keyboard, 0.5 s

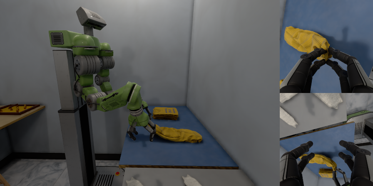R 14 374 628, 20 94 28, -95 11 31, 70, tips 18 -43 146, 18 43 146, -18 43 146, -18 -43 146. L 50 441 942, 39 89 -24, -92 35 -19, 0, tips 20 11 146, 18 -4 146, -18 -8 147, -18 6 147. Base. Camera 563, 0 24 97, 100 1 0

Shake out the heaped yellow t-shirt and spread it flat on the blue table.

R> a12 f7 w2 k4 q4 j1 L> a67 f60 w2 i4 e1 j8
